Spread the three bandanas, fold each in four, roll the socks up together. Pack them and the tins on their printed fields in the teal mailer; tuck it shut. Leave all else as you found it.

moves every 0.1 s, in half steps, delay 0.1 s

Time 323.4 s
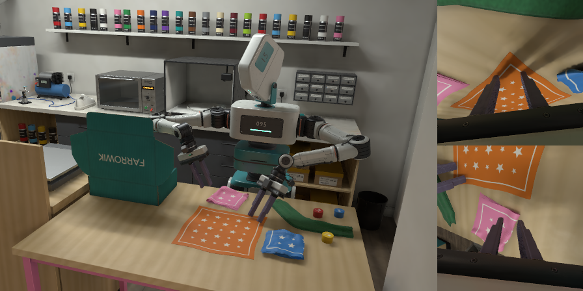C518 R495667610541590489413543524030e430616682 L546685571455583469557500418046e649610590

R501498489502500509500 L502490499502500499497
R502496483504500512500 L501478494502498499500
R501496479504498515503 L501470492503496498500
R502498476503494518500 L501468492504492499500
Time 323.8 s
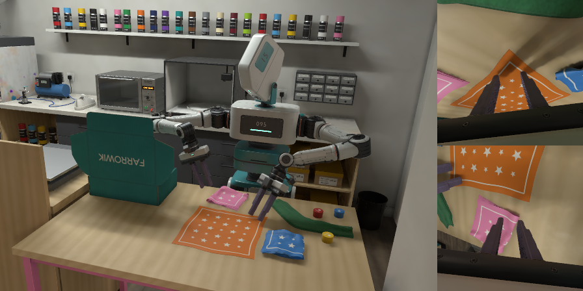C518 R496667608536593490411537525030e431616677 L546682571455584469557500418046e649608590

R502498473502490516500 L500472490507488500500
R502498473500486513500 L499480488510482500500
R502500476497482510500 L497488487511476501500
R500500477496480508500 L497492487514474502500
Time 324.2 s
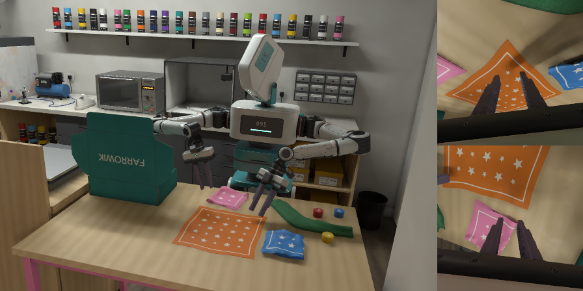C518 R496666602526596494405526518030e435615666 L546676568459586470565504424043e648605590

R501500479496480508500 L499494486513474500500
R501500479496480508500 L497494487513472500500
R500500477498478507500 L497494487514472502500
R500500477498478507500 L499494486514472502500
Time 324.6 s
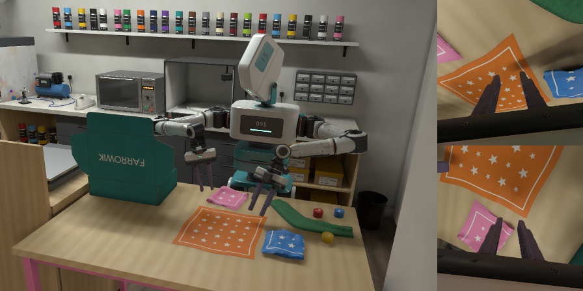C518 R496666597520598495402521503033e438615660 L546675566464589471579512440043e644604589

R501500479496478508500 L499496486513472500500
R501500479496480508500 L497494487513472500500
R500500477498480507500 L496494488514472502497
R502500476496478505500 L497494487514472502500e482492496
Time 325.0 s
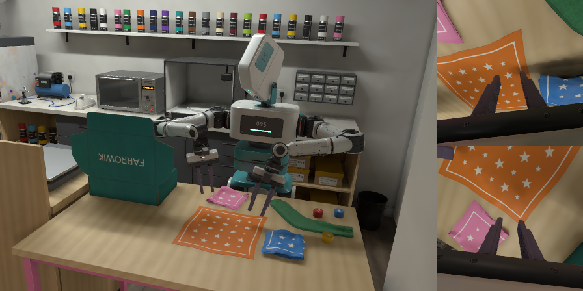C518 R496666592515599496402515486033e441614654 L545674563470591473590518460043e640603588

R502500476495478506500 L497494487514472499500e479492496
R500500477496480508500 L497494487513472500500e480492497
R500500477498480507503 L497496487513474500500
R500500477498480507500 L500494487513474500500
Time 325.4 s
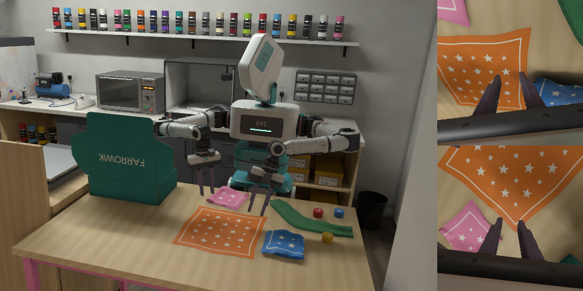C518 R497666587511599496405509470033e444613649 L545672560475594477596522482040e636602587

R501500479496480508500 L497492490514472502500
R501500479496480508500 L497494490514472502500
R502500476496478505500 L497496487513472500500
R499502476496478505500 L496498488513472500500
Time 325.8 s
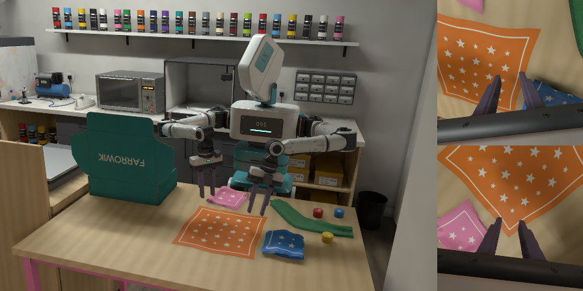C518 R497666583506600495411503455036e448612645 L544671557478596482597523505040e632602586

R500504477496480505500 L494498489513472500497
R500506477498480504500 L494500489511472501500
R499508478500480503500 L493504488511472501500
R497510480500480500500 L491508492511472501500
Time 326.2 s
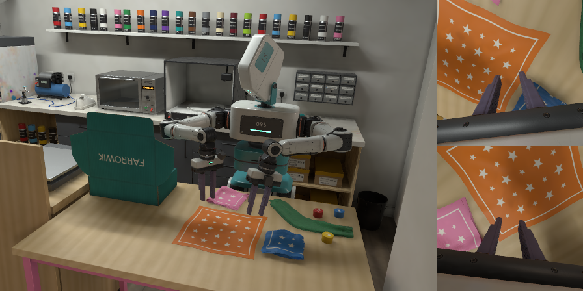C518 R497667577503600494419499441036e451612641 L543670555481597487594522528040e627602586

R497512480500480500500 L491510492510470500500
R495512481500480500500 L491510492510470500500
R497512480500480500500 L491510492510472503500
R497512480500480500500 L490510490510472503500
